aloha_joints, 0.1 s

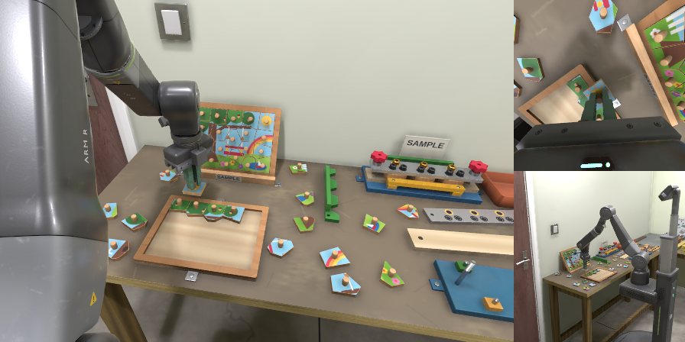R joints -14 45 88 0 48 -48, 563 56 867, 0 0 -100, 88 -47 0, 11. Torso joints 449. Base. Camera 27 -186 1331, 79 12 -60, 16 -99 2
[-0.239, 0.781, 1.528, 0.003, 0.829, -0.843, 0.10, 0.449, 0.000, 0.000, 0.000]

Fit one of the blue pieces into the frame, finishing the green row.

[-0.202, 0.768, 1.553, 0.002, 0.818, -0.717, 0.00, 0.449, 0.000, 0.000, 0.000]
